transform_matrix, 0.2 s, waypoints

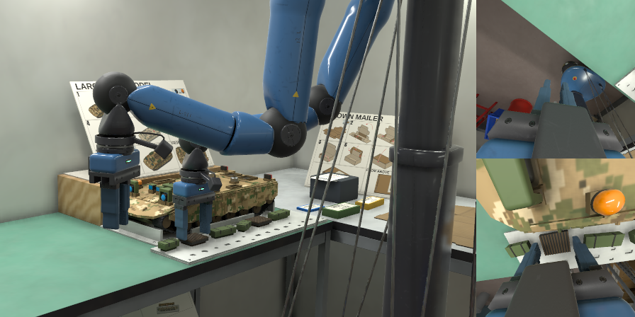R 388 116 30, 0 0 -100, -15 -99 0, 66. L 276 482 155, 0 0 -100, 28 -96 0, 22. Base. Camera -486 1229 444, 55 -82 -16, -83 -56 3
right matrix: 0.989 -0.145 -0.003 0.388 -0.145 -0.989 0.000 0.116 -0.003 0.000 -1.000 0.030; gripper: 0.066
left matrix: 0.960 0.279 0.005 0.276 0.279 -0.960 0.002 0.482 0.005 0.000 -1.000 0.155; gripper: 0.022
base: 0.000 0.000 0.000

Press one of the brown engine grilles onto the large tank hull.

right matrix: 0.989 -0.145 -0.002 0.388 -0.145 -0.989 0.002 0.116 -0.002 -0.001 -1.000 0.022
